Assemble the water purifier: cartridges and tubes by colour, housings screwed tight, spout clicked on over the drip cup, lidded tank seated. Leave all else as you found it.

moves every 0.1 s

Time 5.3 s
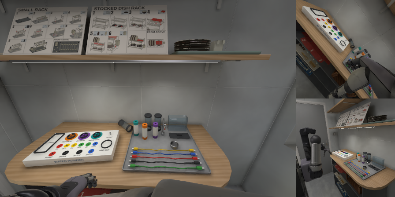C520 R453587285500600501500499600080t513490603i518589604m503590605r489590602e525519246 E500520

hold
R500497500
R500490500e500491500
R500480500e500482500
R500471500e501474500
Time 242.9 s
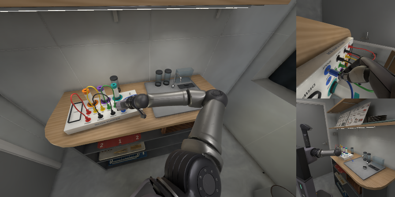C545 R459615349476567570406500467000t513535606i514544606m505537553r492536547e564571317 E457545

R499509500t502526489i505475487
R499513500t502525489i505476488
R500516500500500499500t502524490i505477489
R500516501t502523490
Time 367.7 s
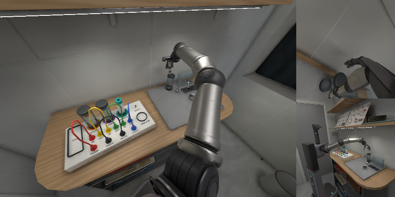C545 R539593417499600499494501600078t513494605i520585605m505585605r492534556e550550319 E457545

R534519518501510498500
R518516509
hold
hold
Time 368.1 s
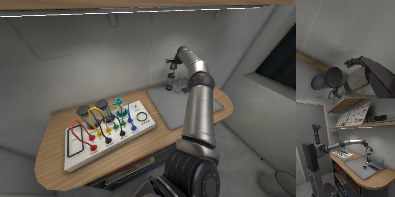C545 R546597420500600500501500600078t513494605i520585605m505585605r492534556e547556322 E457545

hold
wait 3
R498499499
hold
hold
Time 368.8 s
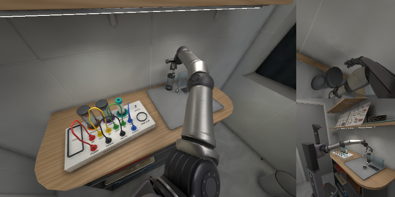C545 R546598421501600500501500600078t513494605i520585605m505585605r492534556e546556323 E457545

hold
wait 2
Re504505500
hold
Re507510500
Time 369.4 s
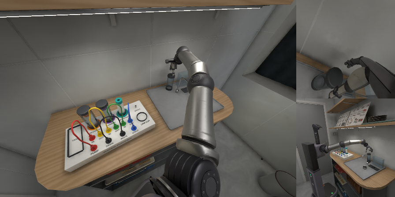C545 R546598421501600500501500600078t513494605i520585605m505585605r492534556e547557323 E457545

hold
Re506511500
hold
hold
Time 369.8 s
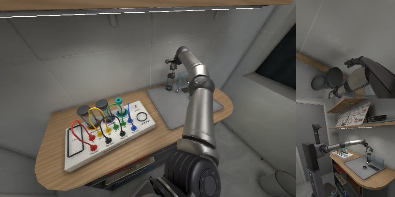C545 R546598421501600500501500600078t513494605i520585605m505585605r492534556e549560323 E457545

hold
hold
hold
R498509499501501500500
R497519499t500504500i500496500m500496500e507509500
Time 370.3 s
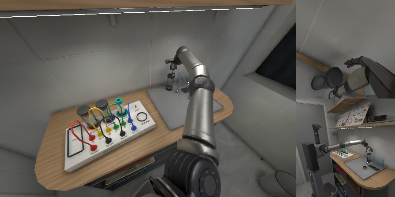C545 R546598421501600500501500600078t513494605i520585605m505585605r492534556e549561323 E457545

R497527499i500495500m500495500e508512500
R498526499500500501500t500504500i500496500m500495500
R499518499t500504500i500496500m500495500
R499509498t500504500i500496500m500495500
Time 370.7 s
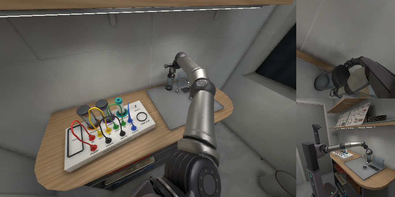C545 R545606421500600500501500600067t513499605i520579606m505579605r492534556e551564323 E457545

Rt500504500i500496500m500495500
Rt500503500i500496500m500495500
Rt500503500i500496500m500495500
Rt500503500i500496500m500495500
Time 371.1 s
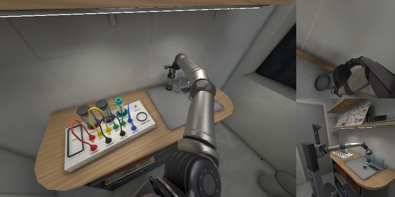C545 R545607421500600500501500600057t513503605i520574606m505573605r492534556e552564322 E457545

Rt500503500i500496500m500495500
Rt500499500i500496500m500501500
Ri500496500m500501500
Rt500501500i500500499m500499500
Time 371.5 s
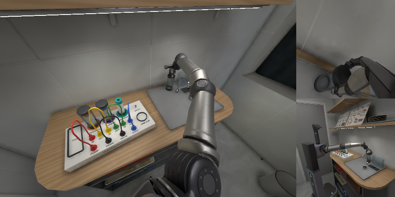C545 R545607421500600500501500600055t513503605i520570605m505572605r492534556e552564322 E457545

Rt500515500i500495500m500492499r500500499
Rt501528496i499489499m500486497r500500497
Rt502536493i499483498m500483496
hold
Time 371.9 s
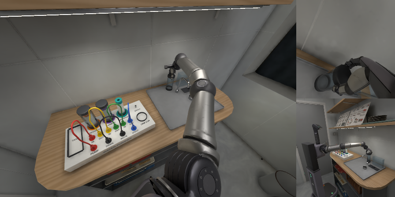C545 R545607421500600500501500600050t513507605i520570605m506570605r492534553e552564323 E457545

R499493498t503534492i498481497m499481495r500500498
R499482498r500500498
R493468493500494500500r500500498
R484455486500484500500
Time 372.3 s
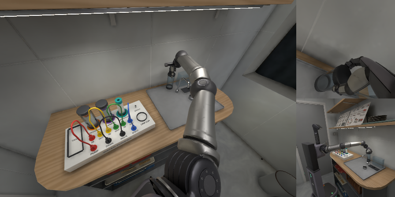C545 R544602420500600500499500600050t513507605i520569605m505570605r492534551e551563322 E457545

R474447477500473500500t502535492r500500498
R467444470501465500500
R462444466501461500500
R460445464501459500500r500501498
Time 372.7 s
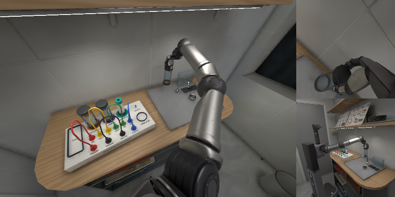C545 R534585412500600500463499593050t513507605i520569605m505570605r492534549e556558319 E457545

R458449463500459499500
R456453462500458500500
R454459460500458500500
R453465458500458500500r500501499e488490502
